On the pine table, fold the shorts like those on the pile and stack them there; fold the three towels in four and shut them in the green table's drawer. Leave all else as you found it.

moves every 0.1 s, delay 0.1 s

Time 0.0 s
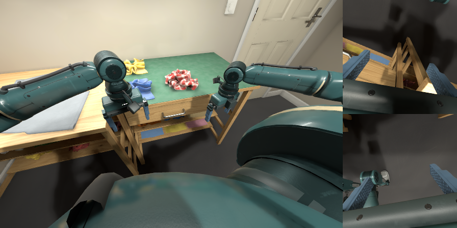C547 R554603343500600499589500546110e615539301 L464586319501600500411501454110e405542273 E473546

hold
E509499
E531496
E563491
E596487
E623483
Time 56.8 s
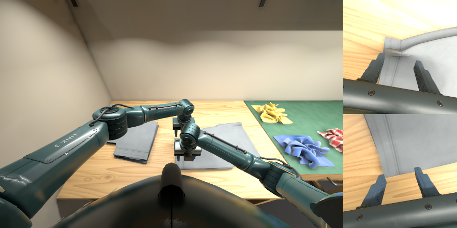C545 R517641310501600500600499500056e583599277 L517641346500600500600500502057e456566306 E500545

hold
hold
R500500499 L501501497
R501501497 L502503494
R502502496 L502506490
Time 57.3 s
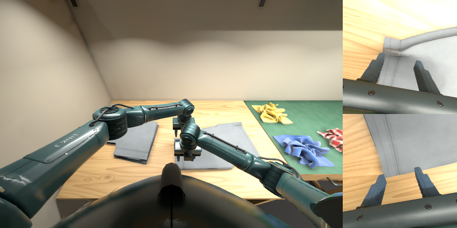C545 R517641310500600500600500500056e583599277 L517641345500600500600500502057e455567306 E500545

R502503496 L503508488
R501505496 L503510488499501500500
R501506496500499500500 L503512490
R501508498 L502513494
R501510499 L501514497
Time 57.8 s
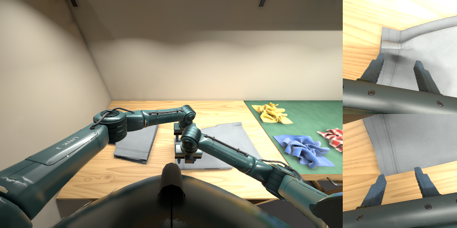C545 R518643308500600500600500501056e585600275 L519646340500600500600500501057e455570305 E500545

R501511501 L501515499
R500512502 L500514502
R500511503 L499510507
R500510503 L500505512
R500507503 L501502515
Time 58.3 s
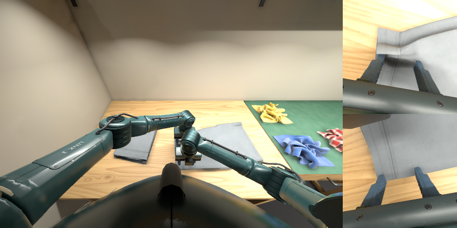C545 R518649309501600500600499501056e584601274 L519653341500600500600500501057e460573303 E500545

R500504504 L500501515
R499502503 L500500511501500500497
R499501502 L500500507
hold
L500500501
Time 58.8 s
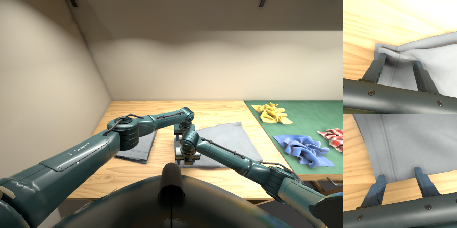C545 R518651310500600500600500501056e584601275 L519654347500600500600500501054e465573302 E500545

hold
hold
L500500500500500500503
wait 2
L500500500500500500497
hold
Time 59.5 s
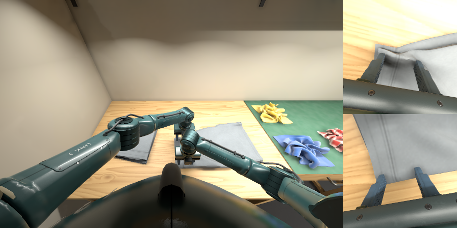C545 R518651310500600500600500501056e584601274 L519654347500600500600500501057e465573302 E500545

R500502500 L500501500500500500490
R500503500 L500503500
R500503500 L500504500500500500510
R500503500 L500504500
R500504500 L500504500
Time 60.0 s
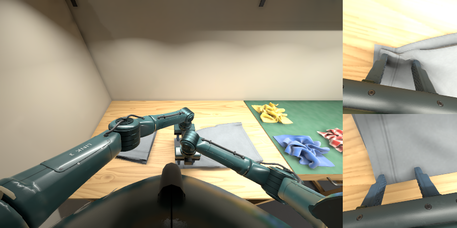C545 R518652310500600500600500501056e583601274 L519655347500600500600500501056e466573301 E500545

R500504500 L500504500
R500504500 L500504500
R500504500
R500503500
R500503500 L499503500
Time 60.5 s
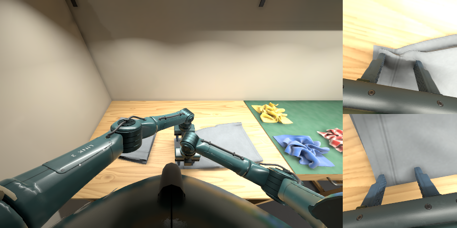C545 R518654310500600500600500501056e583601274 L519656348500600500600500501056e467574301 E500545

R500504500
R500504500
R500503501
R500503501
R500504500 L500504500
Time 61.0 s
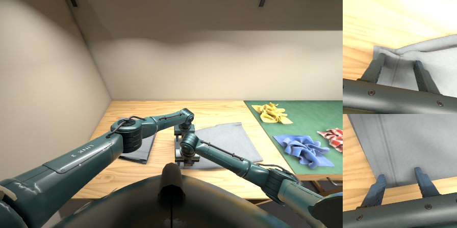C545 R518656310500600500600500501056e583602273 L519656348500600500600500501056e467574301 E500545

R501504500
L499503500
hold
hold
R501503500499500500490 L499503500500500500490
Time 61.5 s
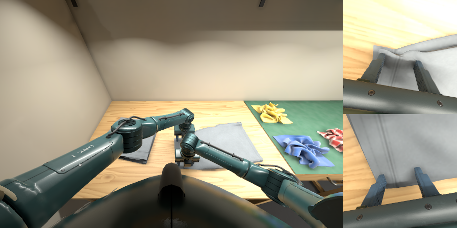C545 R518657311500600500600500501056e583602273 L519656348500600500600500501056e467574300 E500545

R501503500499500500490 L499503500499500500490
L499503500499500500490
R501503500
R501503500500500499492 L500504500500500500492
hold
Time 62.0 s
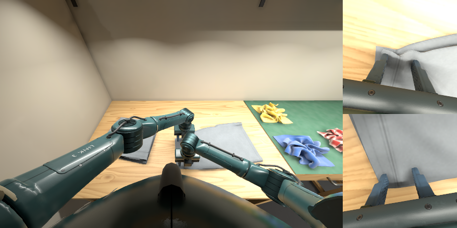C545 R518657311500600500600500501046e583602273 L519656348500600500600500501042e468574300 E500545

hold
R501504500 L499503499
R501504499500500500491 L499503499500500500490
L500504500500500500490
L500503500
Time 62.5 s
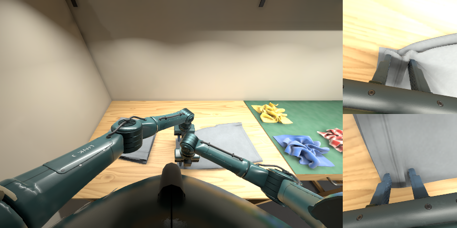C545 R518657311499600500600501501030e583602273 L519656348499600500600501501030e468574300 E500545

hold
R502503500499500499492 L500504500500500499493
hold
R502504500
L500503500
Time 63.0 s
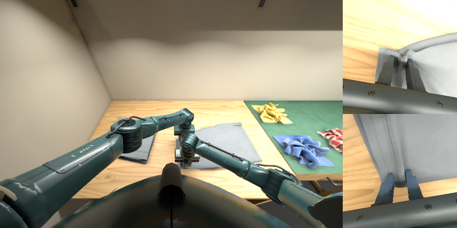C545 R518657311499600500600501501023e583602273 L519656348500600501600500501023e467574301 E500545

R502504499500500499490 L500503500499500500490
R502504499500500499490 L500503500499500500490
R502504499
L500504500
R502504499499500499494 L500504500500500500494
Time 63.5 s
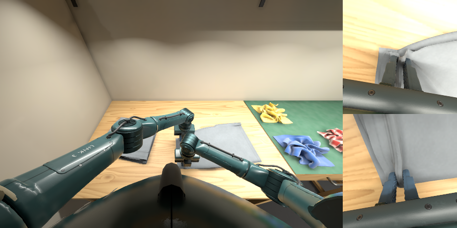C545 R518657311500600501600500501014e583602273 L519656348500600500600500501015e468574300 E500545

hold
hold
L500503500
R502504499499500500494 L500503500500500499494
R502504499499500500494
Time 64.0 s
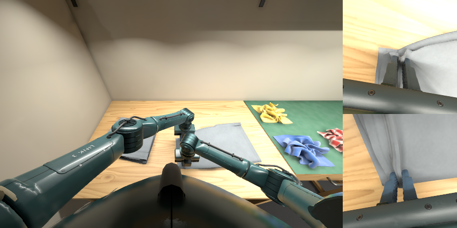C545 R518657311500600500600500501008e583602273 L519656348500600500600500501010e467574301 E500545

R501504499 L499504500500499500495
L500504500500499500495
L500503500500500500495
hold
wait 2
L499503500499500500515
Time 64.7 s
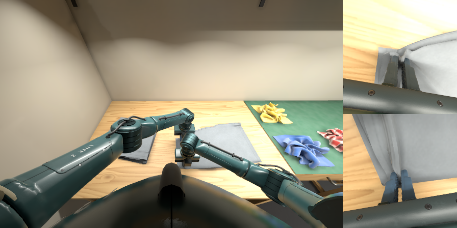C545 R518657311500600500600500501008e583602273 L519656348500600500600500501010e467574301 E500545

hold
L500502500
hold
L499502500500500500516
hold
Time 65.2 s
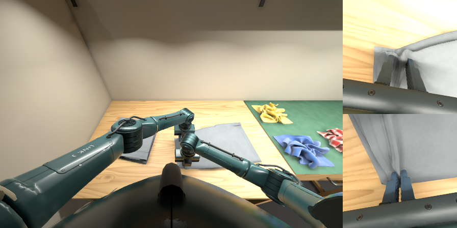C545 R518657311500600500600500501006e583602273 L519656347500600500600500501033e467574300 E500545

L499501501
hold
R501504499500500499490 L499502500500500500516
hold
L500501500
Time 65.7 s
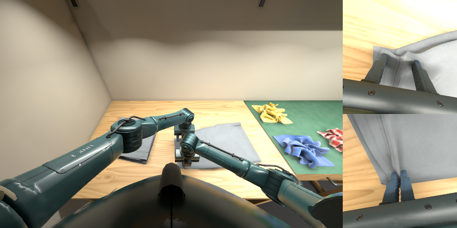C545 R518657311500600501600500501005e583602273 L519656348500600500600500501056e467574301 E500545

hold
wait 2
L500499500
L500496500500500500504
L499492501
L498489501500500499506
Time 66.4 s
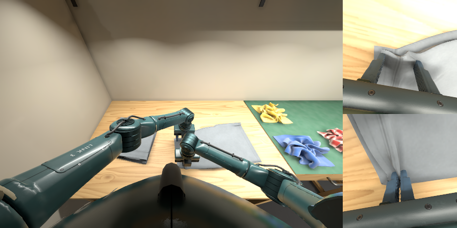C545 R518657311500600500600500501005e583602273 L519654347499600500600501501060e465573301 E500545

L496491500500499497500
L493494499500499495504
L491498498499500494500
L490502498499500494500
L493503499500500495500
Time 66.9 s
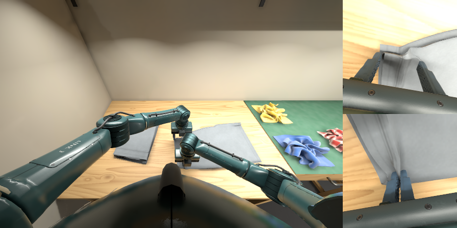C545 R518657311500600500600500501005e583602273 L515651347507600500600493501069e452573304 E500545

L495502499
hold
hold
hold
hold
L500502500
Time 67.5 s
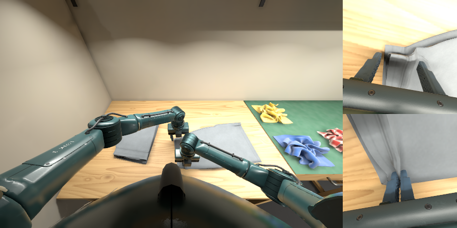C545 R518657311500600500600500501005e583602273 L513651347510599500599490501069e450574304 E500545

L500505500
L499507500
L499508500
L500507501
L500504501499501500500
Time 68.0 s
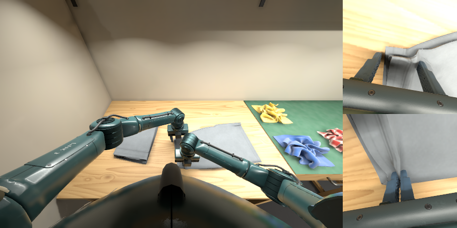C545 R518657311500600500600500501005e583602273 L513655347510599500599490501069e451575303 E500545

hold
L500501500
hold
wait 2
L500502500
L500503500
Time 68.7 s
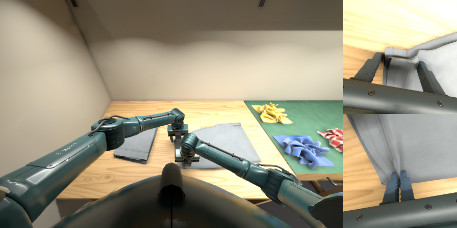C545 R518657311500600500600500501005e583602273 L513655347510599499599490501069e452576303 E500545

L500504500
L500504500
L501504500
hold
L501504500500500499500
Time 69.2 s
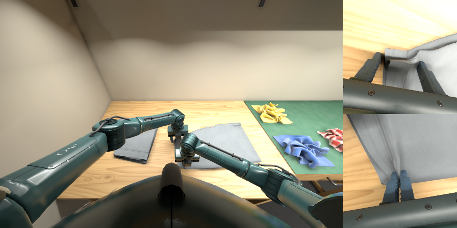C545 R518657311500600501600500501005e583602274 L513656347510600499600490501070e453576303 E500545

hold
hold
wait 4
L501504500500500499493
L503504500
L504503500500500498487
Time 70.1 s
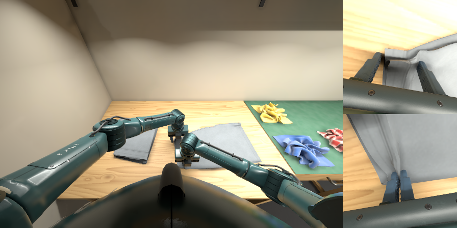C545 R518657311500600501600500501005e583602274 L513657347509600500600491501064e453576303 E500545

L508503500
L507503500500500497490
L508502499500501496490
L506503499500501496490
L506503499
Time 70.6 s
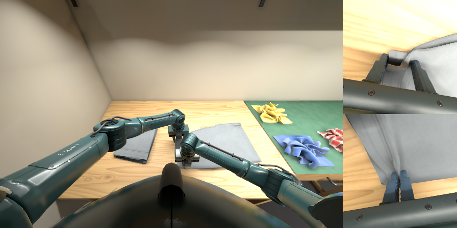C545 R518657311500600501600500501005e583602273 L515656347512599500599488501043e453576303 E500545

L507503499499500496494
L507503499499500495500
L506503499500500496490
L507503499500500495490
L506502499500501494494
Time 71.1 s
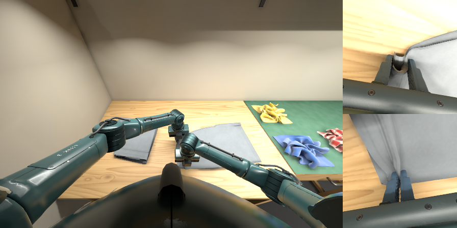C545 R518657311500600501600500501005e583602273 L517656347517599500599483501025e452577302 E500545

L505503500500501493500
L505503500500500494490
L505503500
L504503500500500498492
L505503500
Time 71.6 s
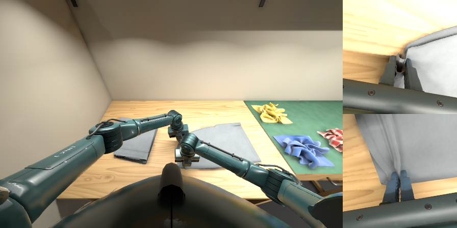C545 R518657311500600501600500501005e583602273 L518656347525597500597475501014e450579302 E500545

L501502500500500500494
L501503500500500500494
L501503501500500500494
L501503501500500500494
L500503500500500500495
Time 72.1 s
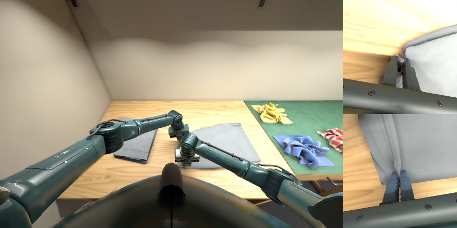C545 R518657311500600501600500501005e583602273 L519656347525597500597475501011e450579302 E500545

hold
hold
hold
R502496499499500499500 L502496500500500501500
R503488499499500497500 L503488500500500503500
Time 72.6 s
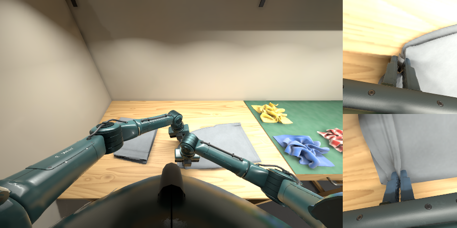C545 R518656310501600500600499501005e583602273 L519656346525597500597475501011e450578302 E500545

R504478500500501495500 L505478501500500505500
R505470499500501493500 L505470501500501506500
R507467499499500493500e498490516 L505467501500501506500
R507467500499500493500e501482522 L504468501500500505500
R508468500499497493500e505476526 L505468501500497501500
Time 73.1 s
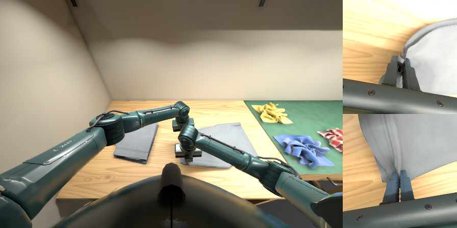C545 R521640310512599500599488500005e583597281 L522640346515599499599485500011e452570306 E500545

R510468500500494493500e507472527 L505468501501494496500
R511468501500493493500e508470526 L504469501501492494500
R512468502500492493500e508467524 L505469502501492494500
R514469502500492494500e509464522 L505469502501492494500
R514469502500493494500e509464519 L505469502501492493500
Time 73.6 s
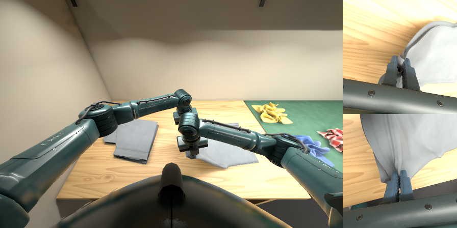C545 R528622311524597504596475513005e588579294 L525622347524597504596475513011e445564308 E500545

R515470503500493493500e508463517 L504470502500492493500
R515472503500493494500e508463514 L503472503500492494500
R512479502500494495500e507472509 L502478502501494496500
R508487501500496497500e504482505 L500487501501497498500
R504494501 L500494501
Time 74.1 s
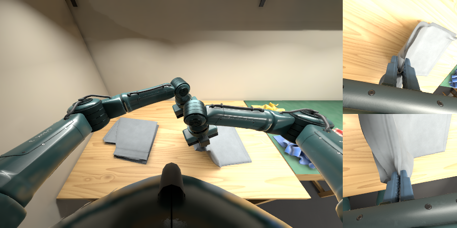C545 R535610313533594508591466524005e592562301 L526610348532594508591467523011e440561309 E500545

L500498501500499499500
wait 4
R500500499
hold
R501499500
R503495501500498498500 L500495501501498499500
